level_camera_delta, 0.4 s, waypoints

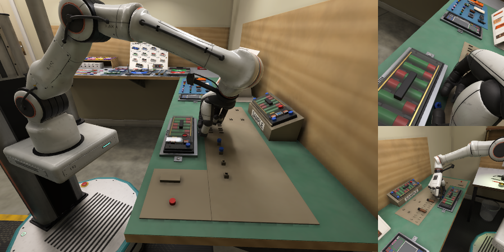R 46 315 561, -24 97 0, 2 0 100, 13, tips 24 43 155, 25 92 157, 9 62 105, -14 57 94, -31 55 85. Base. Camera 1143, 0 46 89, 100 -1 0

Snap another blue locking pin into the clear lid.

R499512500500500500501t500500500i500499500m500500499r500500500l501500499 B500500500
